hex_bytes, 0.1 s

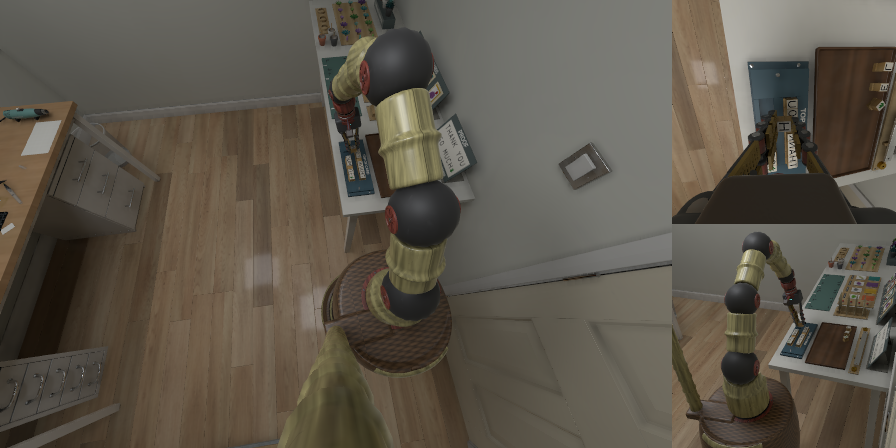R 76 781 671, 20 98 3, 97 -20 14, 21. Base. Camera 869, 0 93 37, 100 0 0

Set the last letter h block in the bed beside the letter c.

8147968217D1800813E97800800800
